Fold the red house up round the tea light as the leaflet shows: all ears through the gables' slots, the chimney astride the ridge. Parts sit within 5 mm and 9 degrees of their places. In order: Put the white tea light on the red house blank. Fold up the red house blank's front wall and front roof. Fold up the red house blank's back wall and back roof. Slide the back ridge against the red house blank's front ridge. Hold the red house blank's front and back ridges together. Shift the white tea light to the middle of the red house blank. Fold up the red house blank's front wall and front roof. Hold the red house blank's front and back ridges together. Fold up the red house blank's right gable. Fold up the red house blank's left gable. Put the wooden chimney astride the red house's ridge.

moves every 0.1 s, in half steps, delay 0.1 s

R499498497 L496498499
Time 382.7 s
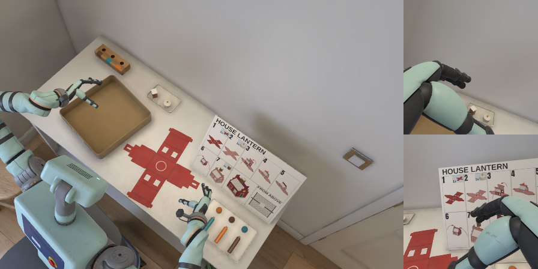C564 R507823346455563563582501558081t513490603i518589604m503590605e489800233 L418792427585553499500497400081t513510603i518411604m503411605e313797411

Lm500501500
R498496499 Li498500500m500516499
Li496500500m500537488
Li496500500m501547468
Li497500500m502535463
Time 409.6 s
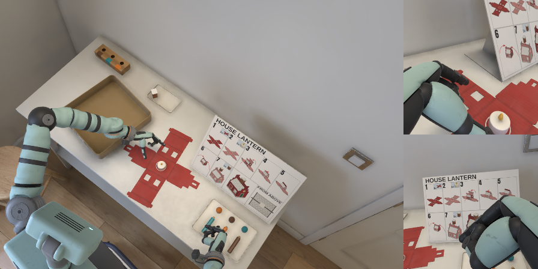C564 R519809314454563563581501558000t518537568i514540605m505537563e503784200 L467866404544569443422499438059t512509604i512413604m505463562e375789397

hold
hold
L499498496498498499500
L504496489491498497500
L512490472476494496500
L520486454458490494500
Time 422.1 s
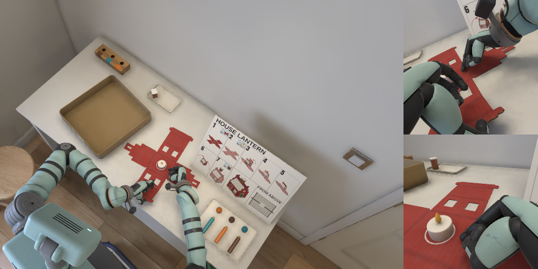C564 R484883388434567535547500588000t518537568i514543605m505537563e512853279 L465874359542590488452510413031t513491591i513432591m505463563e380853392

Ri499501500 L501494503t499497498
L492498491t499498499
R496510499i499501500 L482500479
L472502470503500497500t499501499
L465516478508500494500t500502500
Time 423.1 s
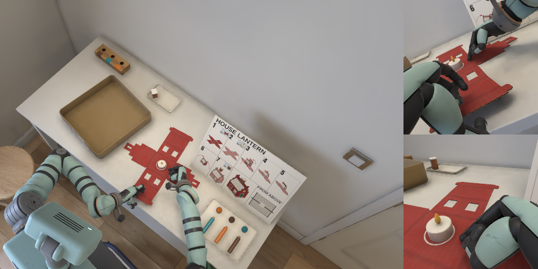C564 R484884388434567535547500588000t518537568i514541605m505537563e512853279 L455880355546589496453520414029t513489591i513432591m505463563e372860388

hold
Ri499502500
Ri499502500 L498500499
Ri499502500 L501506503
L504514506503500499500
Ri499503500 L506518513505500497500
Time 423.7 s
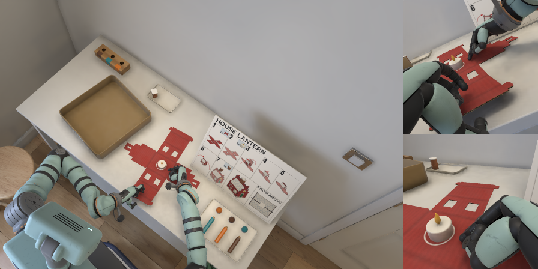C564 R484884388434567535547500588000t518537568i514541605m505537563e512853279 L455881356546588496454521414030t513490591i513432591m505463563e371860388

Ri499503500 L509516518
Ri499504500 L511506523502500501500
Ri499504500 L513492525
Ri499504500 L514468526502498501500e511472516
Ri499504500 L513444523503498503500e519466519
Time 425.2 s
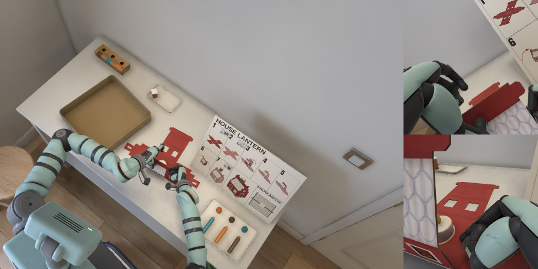C564 R484883388434567535547500588000t518537568i514542605m505537563e512853279 L475854394534592518455533417030t513490591i513432591m505463563e383834398

Ri498506501 L531522557503498503500
Ri498507501 L514512528t500501500
Ri498507501 L490492486497500501500
L472474451490500505500
Ri498508501 L465466435482500509500e501478504
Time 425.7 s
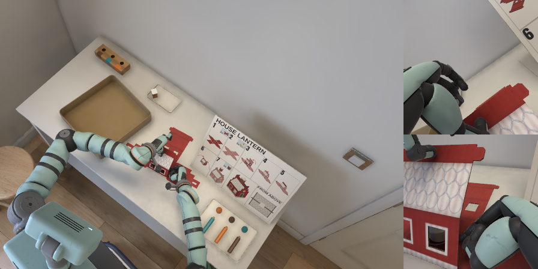C564 R484883388434567535547500588000t518537568i514541605m505537563e512853278 L481857405530593520455532416030t513490591i513432591m505463563e385833398

Ri498508501 L468466438479500512500t500499500
Ri498508501 L487468475478500514500
Ri498508501 L511472518478500514500
Ri498507501 L531486557482500509500
Ri498507501 L544502582490500505500
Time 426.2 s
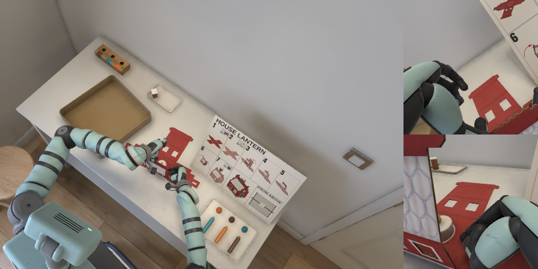C564 R484883388434567535547500588000t518537568i514542605m505537563e512853279 L476849396520598502453512412030t513490591i513432591m505463563e387826399

L549514593492500504500
Ri498508501 L547522592493500502500
Ri498508501 L541544579495500503500
Ri498508501 L534566567495500503500
Ri498508501 L527582558492500504500
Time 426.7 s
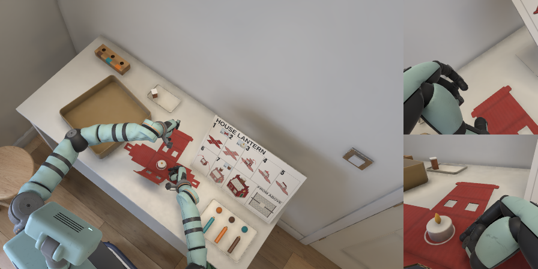C564 R484883388434567535547500588000t518537568i514542605m505537563e512853278 L489854419515599492453501412030t513490591i513432591m505463563e397827395

Ri498508501 L523588552492500504500
L518574540495500503500
Ri498509501 L512552527497500501500
Ri498509501 L506528515
Ri498509501 L501510504
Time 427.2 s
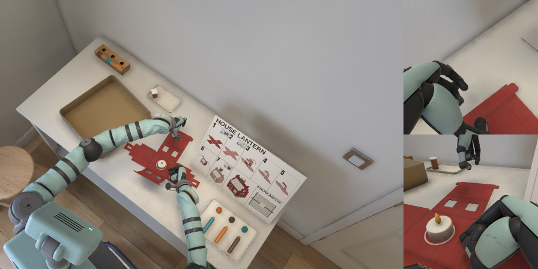C564 R484883388434567535547500588000t518537568i514542605m505537563e512853278 L495874431512598485452492413030t513490591i513432591m505463563e409831387

Ri498509501
Ri498509501
Ri498509501
Ri498509501
Ri498509501
Ri498509501 L496498499
Ri498509501
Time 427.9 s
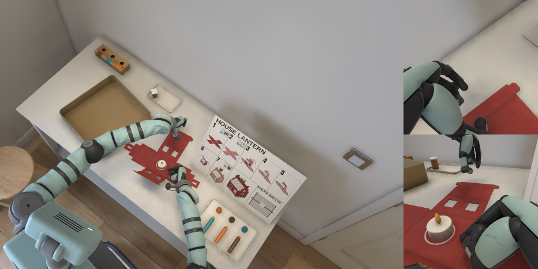C564 R484883388434567535547500588000t518537568i514542605m505537563e512853278 L495875432512598485452493412030t513490591i513432591m505463563e410831387

Ri498509501
Ri498509501 L498500499
Ri498509501
Ri498509501 L498508499
Ri498509501 L496524499500498500500
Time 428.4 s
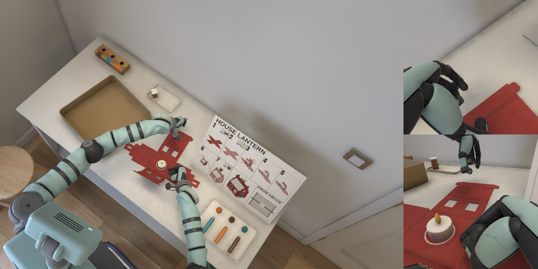C564 R484883388434567535547500588000t518537568i514542605m505537563e512853278 L495876432512598486452493412030t513490591i513432591m505463563e410832387

Ri498509501 L495538496
Ri498509501 L495546496
Ri498509501 L496538494
Ri498509501 L493522489
Ri498509501 L492508487
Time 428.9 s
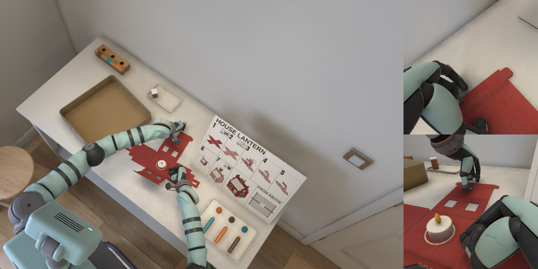C564 R484883388434567535547500588000t518537568i514542605m505537563e512853278 L494886431512598486453493412030t513490591i513432591m505463563e410836385

Ri498509501 L490504486
Ri498509501 L489500488499500502500t500501500
Ri498509501 L492492491i500502501
Ri498509501 L494482492i500505501
Ri498510501 L495470490
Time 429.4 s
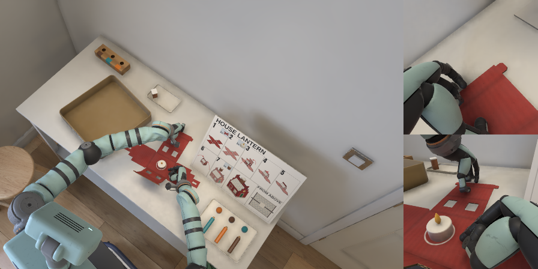C564 R484883388434566535547500588000t518537568i514542605m505537563e512853278 L493885429512598486453493412033t513490591i513426592m505463563e406838387

L492462487i500508500
L491460482i501510499e487484513
Ri497512502 L491464478i501511499
L489468482i500503499
L491478489i500498500
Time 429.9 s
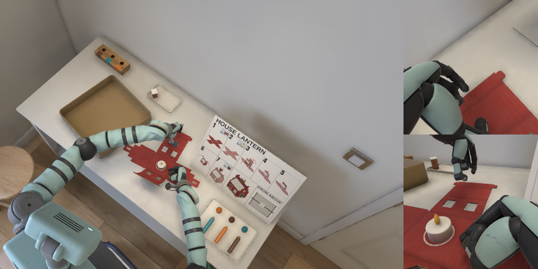C564 R484883388434567535547500588000t518537568i514542605m505537563e512853278 L491876425512598486453493412028t513490591i513435592m505463563e402835391

Li500497500
L505494510
L516494527
L520506534497500501500i500499500
L519524532495500503500
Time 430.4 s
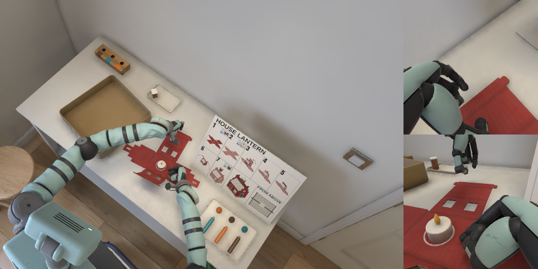C564 R484883388434567535547500588000t518537568i514542605m505537563e512853278 L492874428511598485453492412030t513490591i513432591m505463563e404833390

L511534523495500503500
L506534513497500503500
L502524507497500501500
L499510502
hold
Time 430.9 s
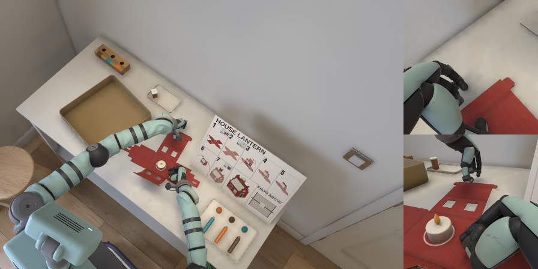C564 R484883388434567535547500588000t518537568i514542605m505537563e512853278 L495881432509598481453487413030t513490591i513432591m505463563e415831383

hold
Ri497512502 L492508497505496497500
L485518495508494496500
L483522494505496497500
L487520494503498497500
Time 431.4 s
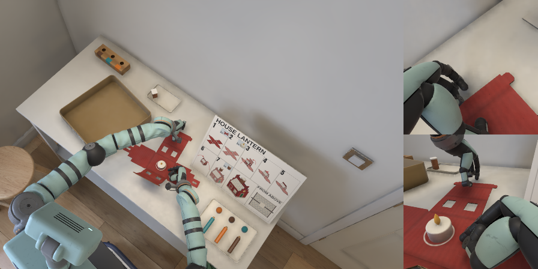C564 R484883388434567535547500588000t518537568i514542605m505537563e512853278 L494884432511598485455491411030t513490591i513432591m505463563e411834385

L489512488503498499500
L491506484
L492504487
L493500489
L492490491
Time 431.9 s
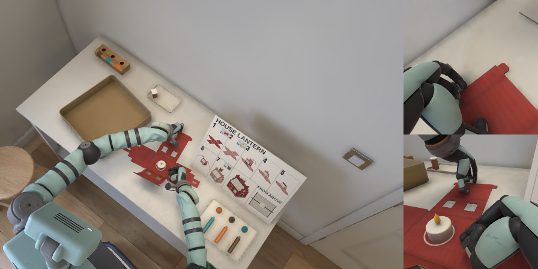C564 R484883388434567535547500588000t518537568i514542605m505537563e512853278 L492886429513598487456494410032t513490591i513428591m505463563e406838388

L494480492i500505501
L495472490i500507500
Ri497513502 L494466487i500509499
L493464483i501511498
Ri497514502 L493466478i501512498
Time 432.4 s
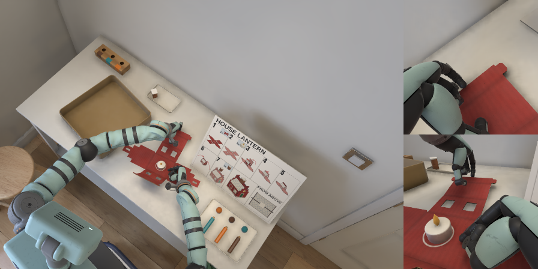C564 R484883388434567535547500588000t518537568i514541605m505537563e512853278 L490879428512598487457494410034t513490591i512425593m505463563e403837390

Ri497514502 L490472480e490488509
Ri497514502 L492478487i500499500
Ri497513502 L497488495i500496501
Ri497513502 L503494505
Ri497513502 L511496523i500498500
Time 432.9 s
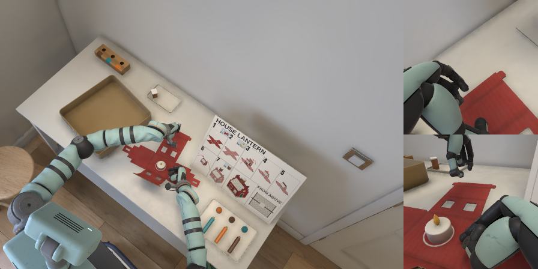C564 R484883388434567535547500588000t518537568i514541605m505537563e512853278 L489874424512598487456493410030t513490591i513433591m505463563e400835392

L518500536
L518518534496500501500
L514532526493500502500
L508534515495500503500
Ri497514502 L503530510497500503500
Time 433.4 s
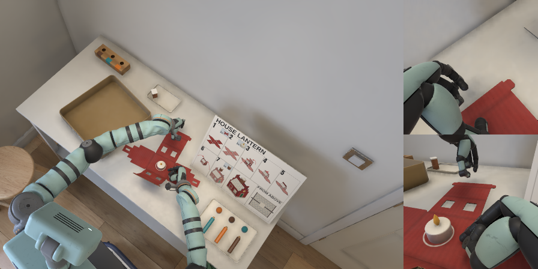C564 R484883388434567535547500588000t518537568i514541605m505537563e512853278 L493878431511598482456489411030t513490591i513432591m505463563e409832387

Ri497514502 L501518504
Ri497514502
Ri497514502
Ri497514502
Ri497514502 L496500499
Ri497514502 L492508499505498497500
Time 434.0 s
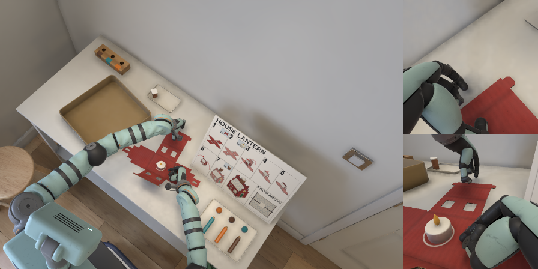C564 R484883388434567535547500588000t518537568i514541605m505537563e512853278 L494882432510598481456487411030t513490591i513432591m505463563e413832384

Ri497514502 L489516496508496496500
Ri497514502 L487520494506496496500
Ri497514502 L490520492
Ri497514502 L491512489
Ri497514502 L490506486500500500500
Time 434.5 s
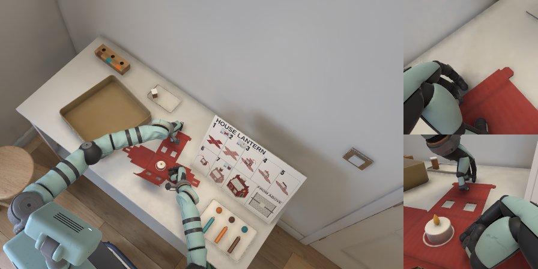C564 R484883388434567535547500588000t518537568i514541605m505537563e512853278 L492886431513598486458493409030t513490591i513431591m505463563e407837387

Ri497514502 L492502487i499500501
Ri497514502 L493500489
Ri497514502 L494490492i499503501
Ri497514502 L494482492i500506501
Ri497514502 L495472490i500508500
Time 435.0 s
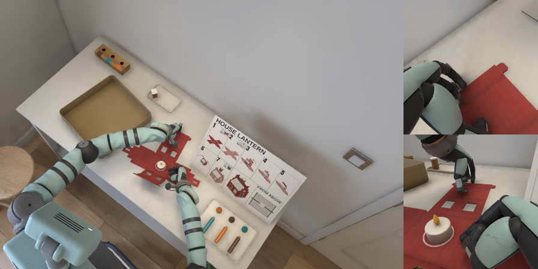C564 R484883388434566535547500588000t518537568i514541605m505537563e512853278 L490885429513598487458493409033t513490591i512426592m505463563e404838389

L494466487i501510499
Ri497515502 L493464483i501511498
Ri497515502 L493466478i502513498
Ri497515502 L493474478i502514498
Ri497515502 L494482479i502516497e494490506
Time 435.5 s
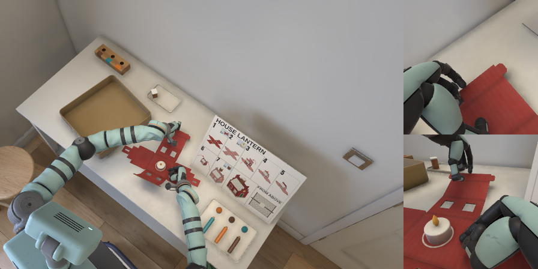C564 R484883388434567535547500588000t518537568i514541605m505537563e512853278 L489876426513598487458494409034t513490591i512424592m505463563e400836391

Ri497515502 L496492486i502517497
Ri497515502 L503500499i502517497
L511496523i500498501
Ri497514502 L518500536i499492502
Ri497514502 L518518534497500503500
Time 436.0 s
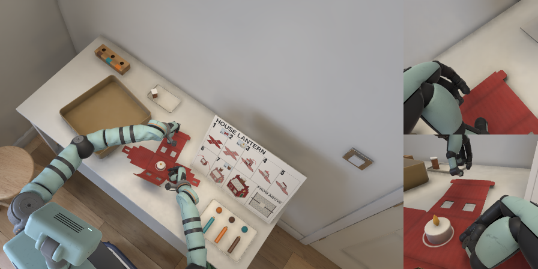C564 R484883388434567535547500588000t518537568i514541605m505537563e512853278 L489874426513598486458493409026t513490591i514440590m505463563e401834392

Ri497514502 L514532526494500504500i499495501
Ri497514502 L507534517495500503500
Ri497514502 L503528510497500501500i500499500
Ri497514502 L501516504
Ri497514502 L497504501500500500500
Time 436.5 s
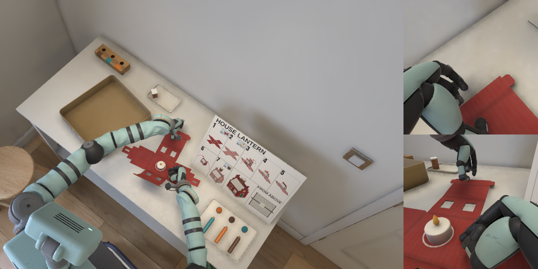C564 R484883388434567535547500588000t518537568i514541605m505537563e512853278 L492881432510598482458488410030t513490591i513431592m505463563e411833386

Ri497514502
Ri497514502
Ri497514502 L499500497
Ri497514502 L497508497497498501500
Ri497514502 L493514496495498503500
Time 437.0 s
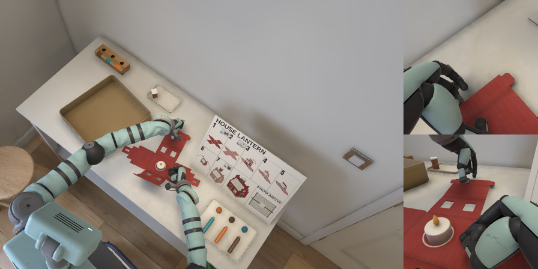C564 R484883388434567535547500588000t518537568i514541605m505537563e512853278 L492882432510598482458488410030t513490591i513431591m505463563e411833386

Ri497514502 L491516489493498502500
Ri497514502 L489514484490498503500
Ri497514502 L486502478492500504500
Ri497514502 L486492474493500502500
Ri497514502 L486470474495500503500
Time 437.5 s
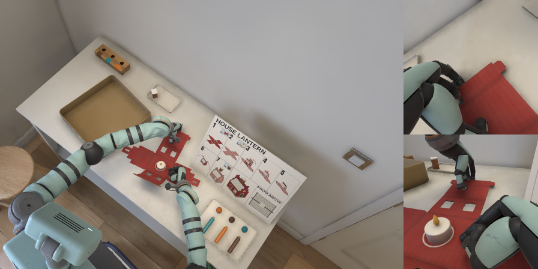C564 R484883388434567535547500588000t518537568i514541605m505537563e512853278 L490884428508597476460481410031t513490591i513430592m505463563e409835386

L487444475m500500499
Ri497515502 L485428470499502504500i500503499
Ri497515502 L481420462501502504500i500504499
Ri497515502 L477420450i500506499e476470521
Ri497515502 L472428438499500504500i500507499
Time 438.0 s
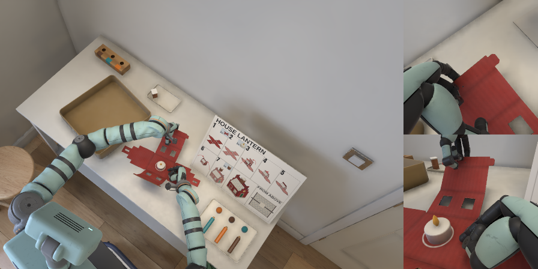C564 R484883388434567535547500588000t518537568i514541605m505537563e512853278 L486868419506597476460480411032t513490591i512427592m505464561e402832392

Ri497515502 L466440427498502506500i501508499m500499501
Ri497515502 L462454418499502504500i501509499m500499502
Ri497514502 L461474415499502504500i501510499
Ri497514502 L463490416498502506500i501511498
Ri497514502 L469500428498502506500i501511498
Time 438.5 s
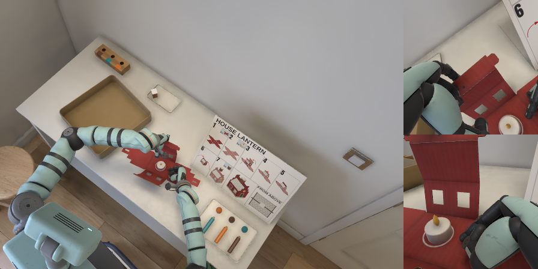C564 R484883388434567535547500588000t518537568i514541605m505537563e512853278 L476855398504597478460481410031t513490591i512428592m505465561e393826397

Ri497514502 L479502451
Ri497514502 L502496501i501511498
Ri497514502 L523486550
Ri497514502 L535476577i502512497m500498503
Ri497514502 L538470582
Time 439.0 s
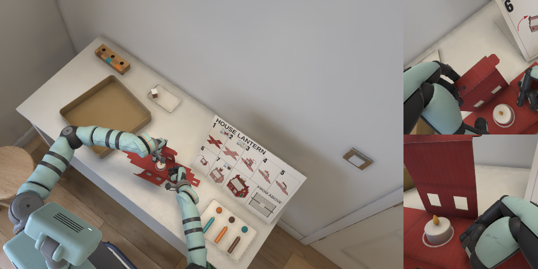C564 R484883388434567535547500588000t518537568i514541605m505537563e512853278 L476854397501597477460479411030t513490591i512429592m505465561e392824397

L529468569m499497503
L519470549503500499500i501512496m499497503
L511486525i499497501m500499500
Li499492502m500501499
Li499492502
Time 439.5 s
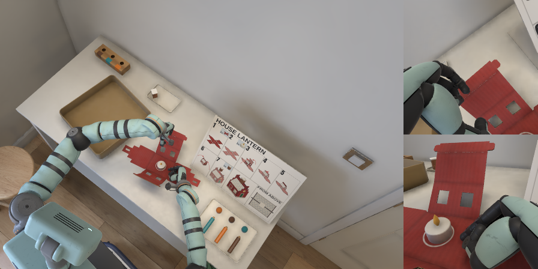C564 R484883388434567535547500588000t518537568i514544606m505537563e512853278 L482849410501597476460479411027t513490591i514438590m505463563e399821395

Ri498511501
Ri498511501 L499498502
Ri498511501
Ri498510501 Lt500500501i500499502m500500501
Ri498510501 Lt501503506i500494508m500499510
Ri498510501 Lt502510511i502487512m499490527
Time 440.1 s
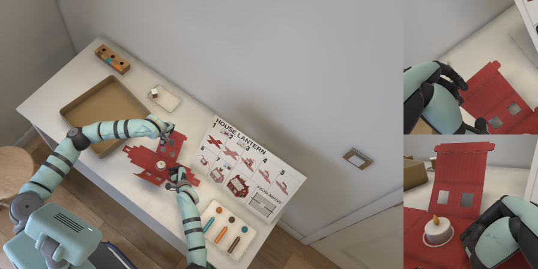C564 R484883388434567535547500588000t518537568i514543606m505537563e512853278 L482849411501597477460479411030t513490591i513431593m505464563e399821395

Ri498510501 Lt498516511i503484510m498465539
Ri498509501 Lt499516506i504488505m499454532
Ri498509501 Lt500510502i503495502m500462515
Ri498509501 Lt500504500i502497500m500479501
Lt500502500m500488499
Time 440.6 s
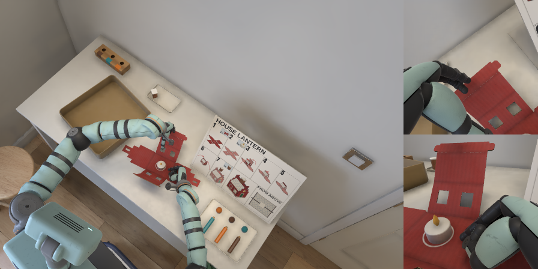C564 R484883388434567535547500588000t518537568i514543605m505537563e512853278 L482849411501597477460479411081t513509603i517412605m504419606e399821395

Ri497509501
hold
L504500512494500500500m500499500
Ri498508501 L514504528487498502500
Ri498508501 L516518533487498502500
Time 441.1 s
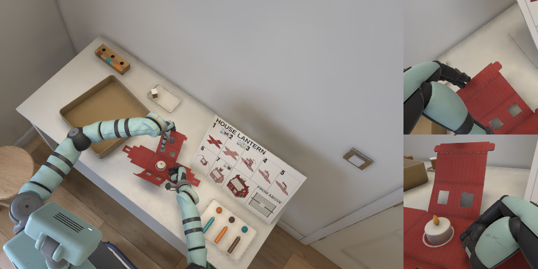C564 R484883388434567535547500588000t518537568i514543605m505537563e512853278 L483849413501596474460476411081t513510603i518411604m503410605e400821394

Ri498508501 L515534530487500500500
Ri498508501 L508540515492500499500
Ri498508501 L497534497
Ri498508501 L489518484
Ri498508501 L487498475
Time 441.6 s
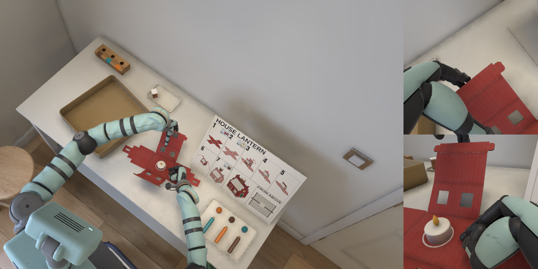C564 R484883388434567535547500588000t518537568i514542605m505537563e512853278 L485857416500594466461469413081t513510603i518411604m503410605e404824392

Ri498508501 L482480460
Ri498508501 L473466442
Ri498508501 L467464430
Ri498508501 L463468422
Ri498507501 L461478417
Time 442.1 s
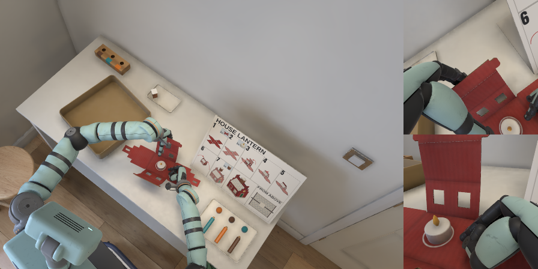C564 R484883388434567535547500588000t518537568i514543605m505537563e512853278 L478851402501594467461470413081t513510603i518410604m503410605e397823396

Ri498507501 L461488415
Ri498507501 L462504418499500502500e485498506
Ri498506501 L465518423502500501500
L472522438507500498500
L479522455512500496500
